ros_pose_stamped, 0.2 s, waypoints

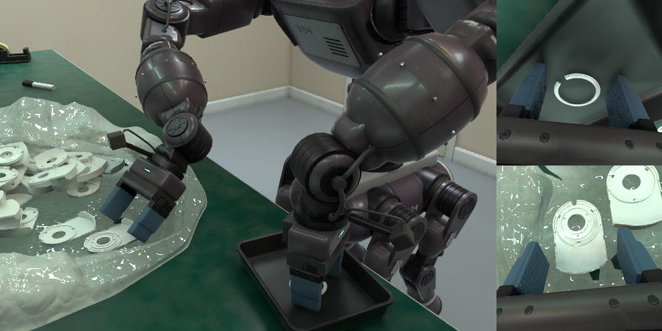R 839 195 773, 78 14 -62, 18 -98 0, 78. L 674 481 766, 0 0 -100, 89 45 0, 68. Camera 1034 853 1188, -50 -75 -43, -83 56 -1
right_pose: {position: {x: 0.8388, y: 0.1951, z: 0.7733}, orientation: {x: -0.895, y: -0.080, z: -0.437, w: 0.040}}
right_gripper: {position: 0.0781}
left_pose: {position: {x: 0.6743, y: 0.4811, z: 0.7659}, orientation: {x: -0.522, y: -0.853, z: 0.000, w: 0.001}}
left_gripper: {position: 0.0681}

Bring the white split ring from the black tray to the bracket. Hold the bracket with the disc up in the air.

right_pose: {position: {x: 0.8380, y: 0.1956, z: 0.7713}, orientation: {x: -0.896, y: -0.077, z: -0.435, w: 0.044}}
right_gripper: {position: 0.0681}
left_pose: {position: {x: 0.6735, y: 0.4817, z: 0.7649}, orientation: {x: -0.522, y: -0.853, z: 0.000, w: 0.001}}
left_gripper: {position: 0.0401}
